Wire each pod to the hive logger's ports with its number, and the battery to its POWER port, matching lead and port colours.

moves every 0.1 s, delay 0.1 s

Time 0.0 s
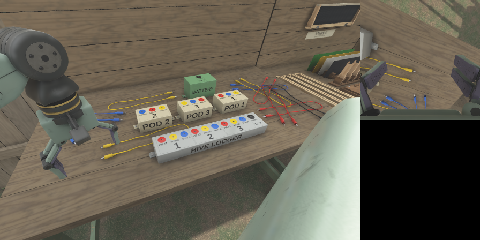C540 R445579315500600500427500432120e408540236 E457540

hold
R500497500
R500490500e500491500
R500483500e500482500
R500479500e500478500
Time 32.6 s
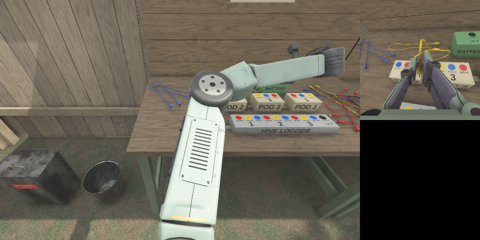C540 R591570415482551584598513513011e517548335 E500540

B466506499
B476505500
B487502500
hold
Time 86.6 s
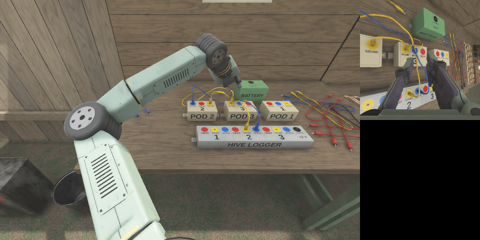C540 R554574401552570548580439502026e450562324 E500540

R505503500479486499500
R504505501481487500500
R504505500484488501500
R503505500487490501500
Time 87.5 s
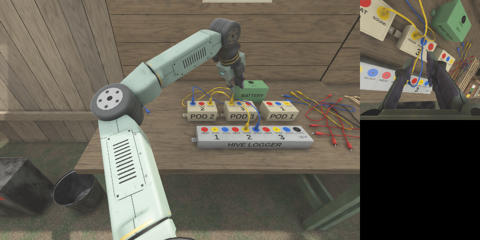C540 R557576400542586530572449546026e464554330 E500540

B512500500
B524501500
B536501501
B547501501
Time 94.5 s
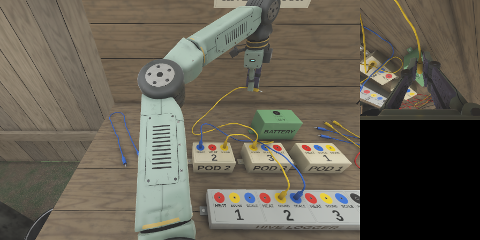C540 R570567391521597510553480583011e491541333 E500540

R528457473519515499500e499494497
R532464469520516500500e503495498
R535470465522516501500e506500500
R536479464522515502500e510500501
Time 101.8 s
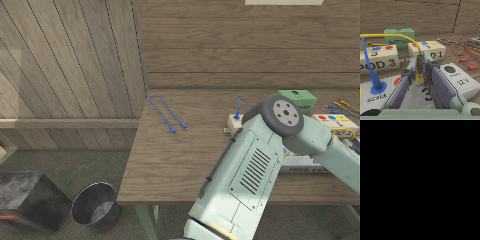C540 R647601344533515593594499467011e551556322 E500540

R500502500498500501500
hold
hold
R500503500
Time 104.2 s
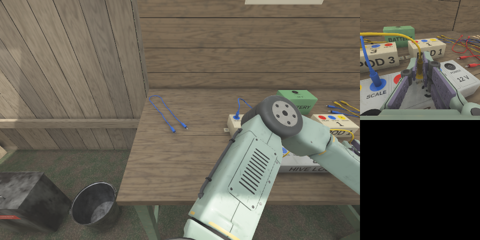C540 R646603344533517593594499466011e551557323 E500540

R500517501495500502500
R501516501
R500513501
R500507501499500502500
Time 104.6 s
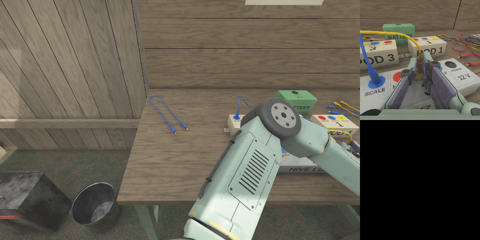C540 R647605344533518593594498467011e552559323 E500540

R500501500502500501500e502495497
R500499500
hold
hold
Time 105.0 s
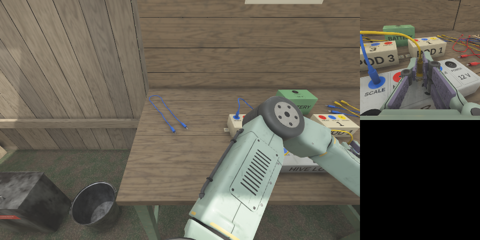C540 R646604344533517593594499467010e551557322 E500540

hold
R500499500500500500516
hold
hold
hold
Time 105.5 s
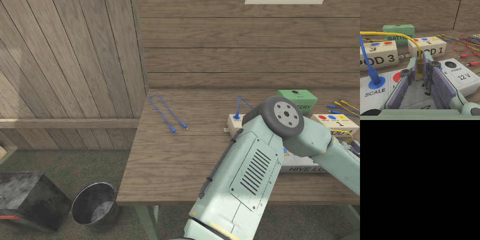C540 R646604344533517593594499467015e551557322 E500540

hold
hold
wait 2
R496495490
R490488479500500501500
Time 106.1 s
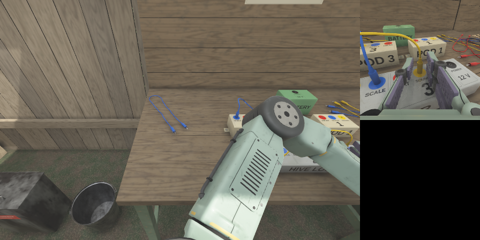C540 R646604344533517593594499467027e551557322 E500540

R483477472499500505500
R477470474496500511500
R473469484493501519500
R472473498492503524500
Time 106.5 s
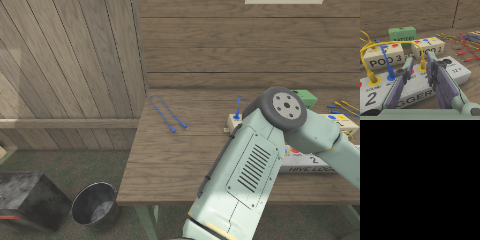C540 R640596333532522592594506466027e548550322 E500540

R471478509491504526500e466482511
R469482515490505526500e464497517
R468486519489506525500e462503519
R468488521489508524500e462497513
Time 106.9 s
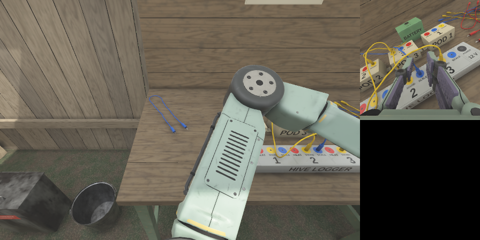C540 R627586335525544586584534458027e534542326 E500540

R468491523489509523500e463493508
R467493523489509522500e465501510
R466496524489510521500e468511512
R466499525488511520500e469510510
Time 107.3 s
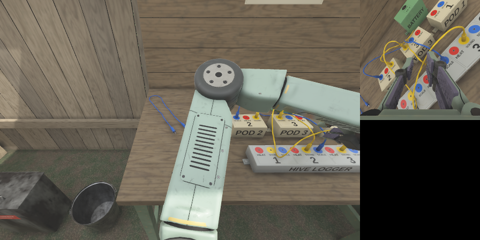C540 R613582344517565574563551441027e518541331 E500540

R466501524488512519500e471505506
R466501523488512518500
R469503521488512516500
R472504519488512515500
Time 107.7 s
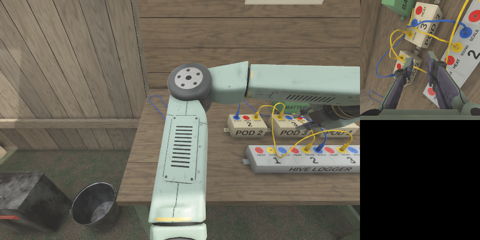C540 R598582355508581558535553423027e505544334 E500540

R476505516489511513500
R480505513491509510500
R489503507495506505500
R496501502
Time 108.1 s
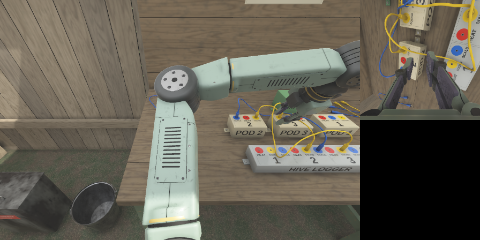C540 R588584362500590544513543411027e499546335 E500540

hold
hold
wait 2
B501499500
B501497500
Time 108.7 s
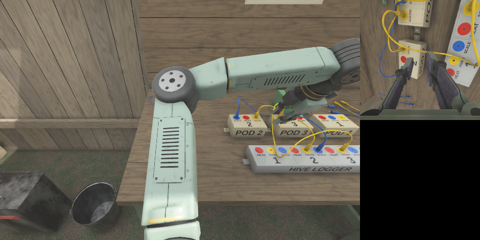C540 R587584362500591542510542410027e498546335 E500540

B502494500
B503491500
B504487500
B505484501
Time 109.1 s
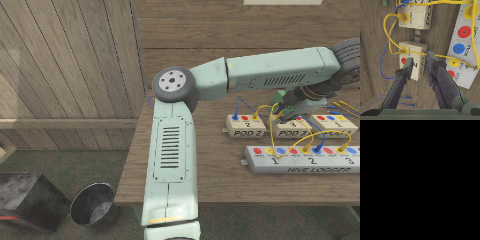C540 R587584362500591542510542410027e498546335 E500540

B506481501
B507479500
B507476500
B508473501
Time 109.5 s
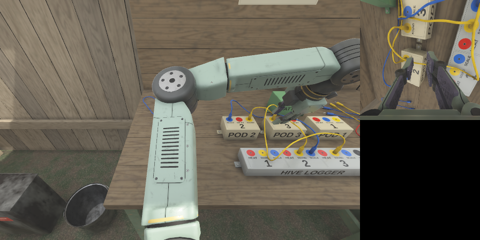C540 R587584362500591542510542410027e498546335 E500540

B509470501
B510468501
B511466501
B511464501
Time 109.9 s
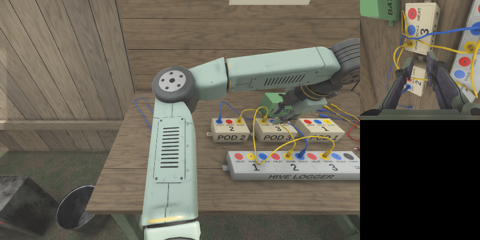C540 R587584362500591542510542410027e498546335 E500540

B512462501
B512461500
B513459501
B514457501
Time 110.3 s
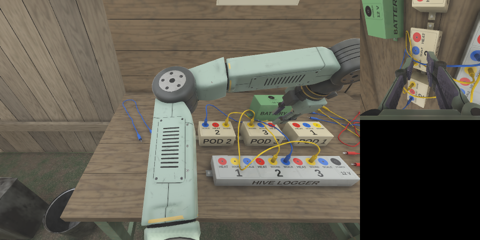C540 R587584362500591542510542410027e498546335 E500540

B514456501
B514455501
B514454501
B514454501
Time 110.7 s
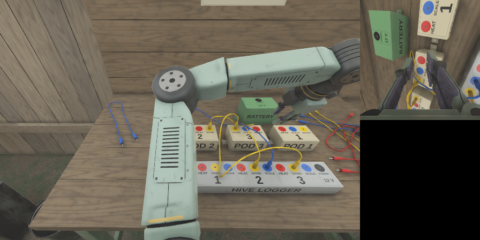C540 R587584362500591542510542410027e498546335 E500540

B514455501
B515454501
B514455501
B514455501
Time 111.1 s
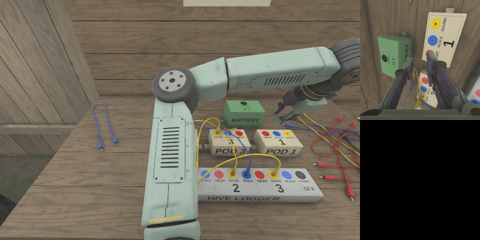C540 R587584362500591542510542410027e498546335 E500540

B514456501
B514457501
B513458501
B512459501
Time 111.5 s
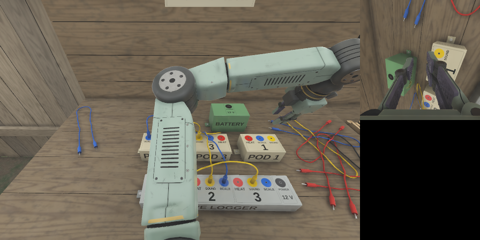C540 R587584362500591542510542410027e498546335 E500540

B512460501
B512463501
B511465501
B511467501
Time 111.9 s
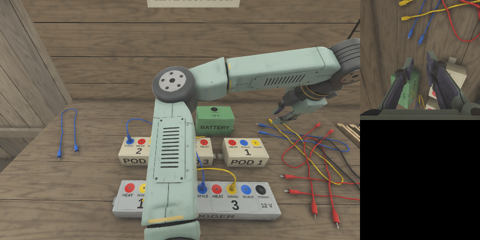C540 R587584362500591542510542410027e498546335 E500540

B510470501
B509472500
B508474500
B507477500
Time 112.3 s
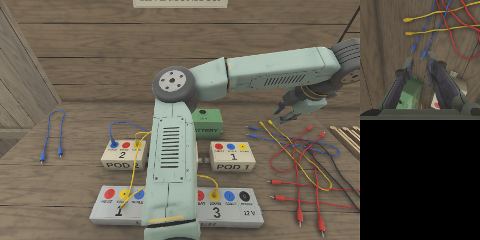C540 R587584362500591542510542410027e498546335 E500540

B506480501
B505483501
B504485500
B503489500
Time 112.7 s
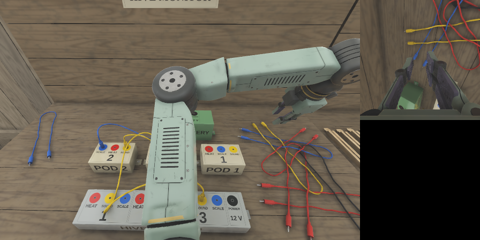C540 R587584362500591542510542410027e498546335 E500540

B503492500
hold
B501498500
hold
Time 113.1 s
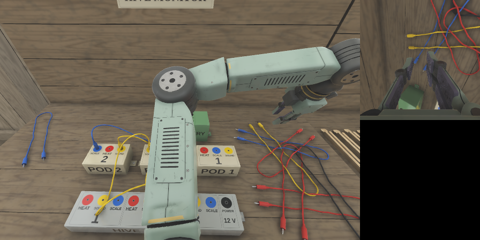C540 R587584362500591542510542410027e498546335 E500540

hold
hold
R491503504496505504500
R483506508491510508500
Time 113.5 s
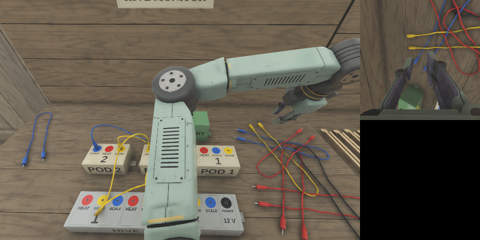C540 R586584362500591542509542410027e498546335 E500540

R477510512487513510500
R476512512485516511500
R476515511484517512500
R480518508484517511500e501500500
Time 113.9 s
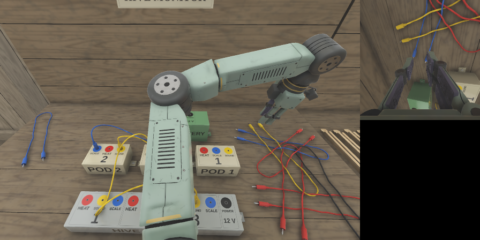C540 R577588367492597524484523404027e495549336 E500540

R485519505485515508500e502500500
R489519503488512506500e503506502
R494522500493507503500e500506502
R496523499498503502500e496500500
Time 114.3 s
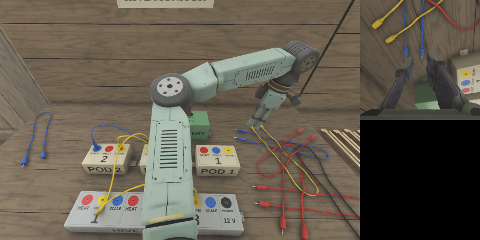C540 R571597369484599507464501407027e495551337 E500540

R497514499e496496499
R499504499500500500500
hold
hold
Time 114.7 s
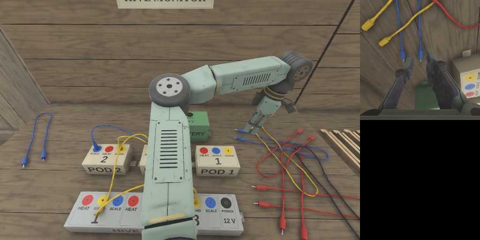C540 R570602369484598506462500407027e494551337 E500540

R498517500500499500500
R497532501500498500500
R497535501
R498527501
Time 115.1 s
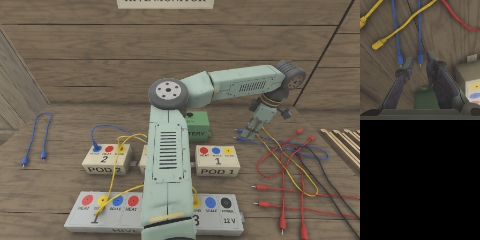C540 R569611369484598506464500407027e493554337 E500540

R499519500
R500514500
R500507500
hold
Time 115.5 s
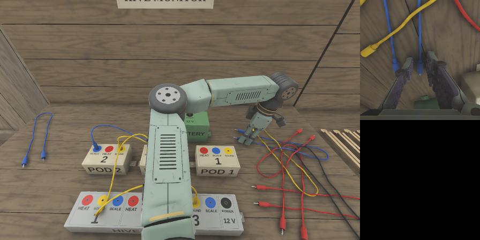C540 R569618369484598506464500407027e492558338 E500540

hold
R500501500500500500474
hold
hold
hold
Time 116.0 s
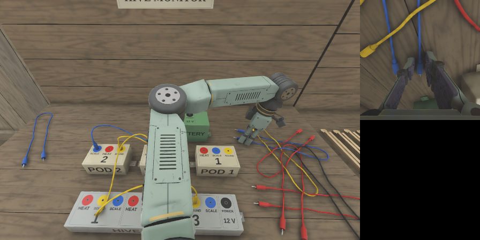C540 R569618369484598506464500407018e492559339 E500540

hold
hold
hold
hold
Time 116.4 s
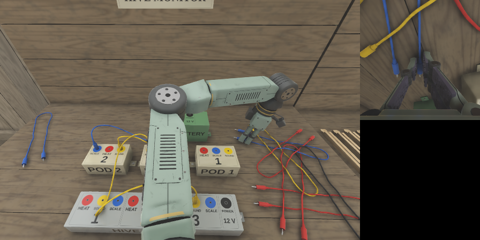C540 R569619369484598506464500407011e492559339 E500540

hold
hold
R501487500
R503472499500499499500
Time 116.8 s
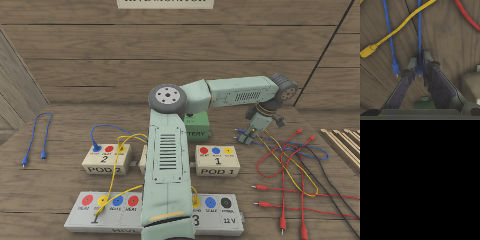C540 R568618369484598506464500407011e492559338 E500540

R508455497500499497500
R513445496501499494500
R517439495501498487500
R518439494500497480500
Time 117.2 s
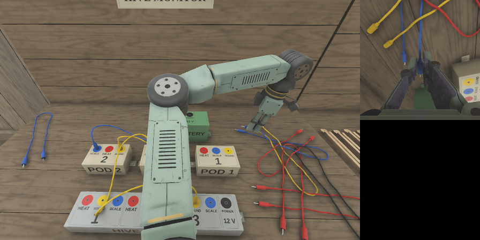C540 R573598368491599507466503406011e493551337 E500540

R518438494500497476500
R519438494500497474500
R519439493499497474500
R518438494498497474500
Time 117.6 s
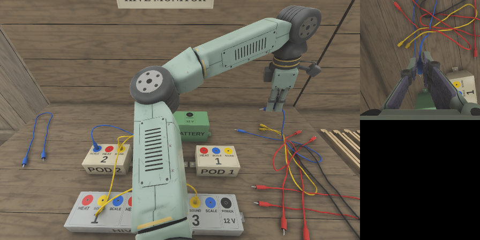C540 R581572365525597507473514405011e487545334 E500540

R517437495498497474500
R516439495498497474500
R514437495498497474500
R512436496497498474500
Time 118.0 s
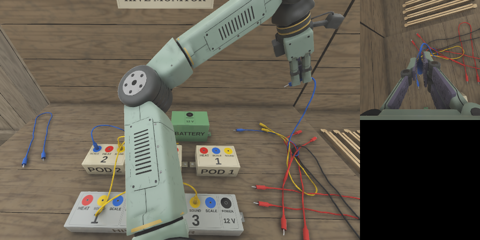C540 R588545362559581507484520403011e481544332 E500540

R511436497496498474500
R510436497496498474500
R508434498496499474500
R507435498496499474500e505507504
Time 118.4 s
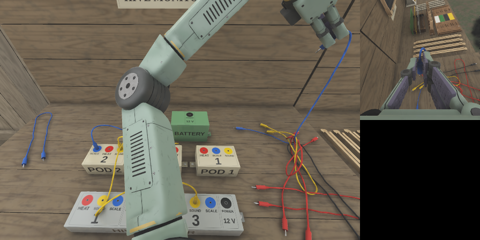C540 R592517361584554505494519402011e479545332 E500540

R506436499496499474500
R504435499496500474500
R502435499496501475500
R501434500496501475500
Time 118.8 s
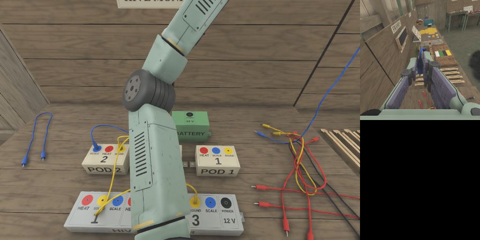C540 R594488360598521503500514401011e482546333 E500540

R501434501495501474500
R499435501495501473500
R497434501495502472500
R496436502495503473500
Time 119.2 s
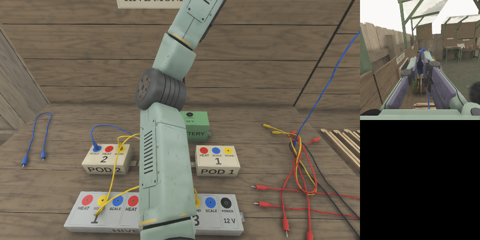C540 R593460360599483501502506400011e489546334 E500540

R496445502496503475500
R495456502496502478500
R493465503498501486500
R492473502499501494500
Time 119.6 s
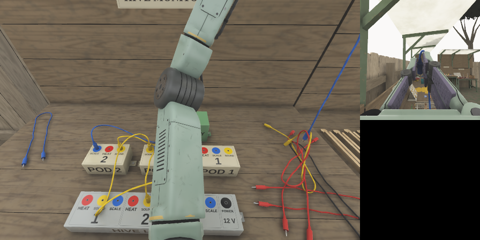C540 R590438361588452499499500400011e499546335 E500540

R495485500
hold
R500500501
hold
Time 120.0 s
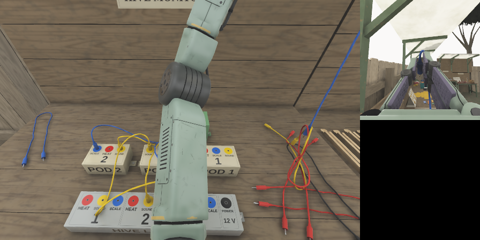C540 R588432361587450499498500400011e502542333 E500540

hold
hold
hold
hold
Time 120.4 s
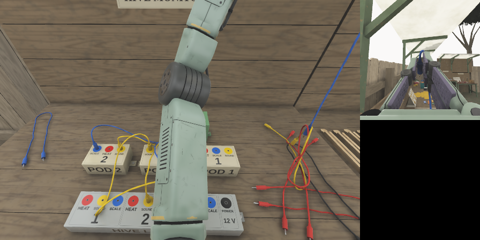C540 R588432362587450499498500400011e502542333 E500540

hold
hold
hold
hold
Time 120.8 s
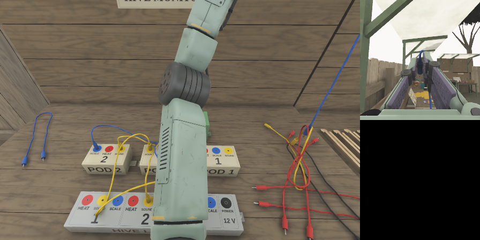C540 R588432361587450499498500400011e502542333 E500540

R498486501500500495500
R496472502500500490500
R496467501500500488500
R496467501499499488500
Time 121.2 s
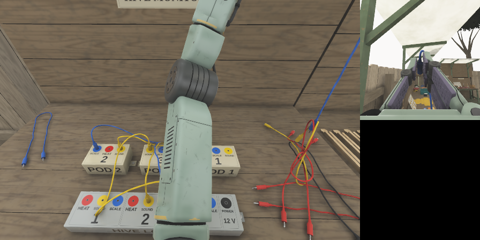C540 R587425362582443498498500400011e505540332 E500540

R495467502499499488500
R494466502499500487500
R495467501500500487500
R496470502500499489500
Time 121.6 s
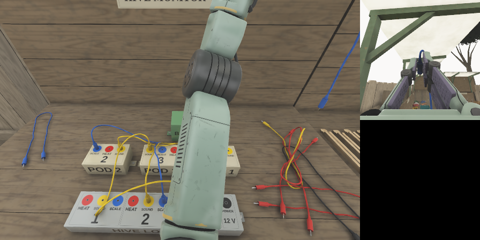C540 R585411363570429499498500400011e515534328 E500540

R498481501499499493500
R499493500499500497500
R499500501
hold
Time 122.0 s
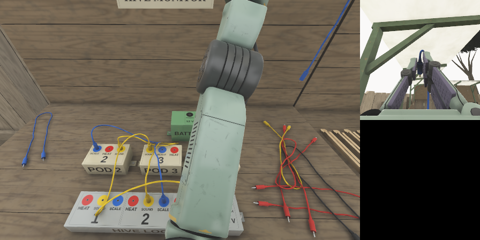C540 R584404363564423499498500400011e521528323 E500540

hold
hold
hold
hold
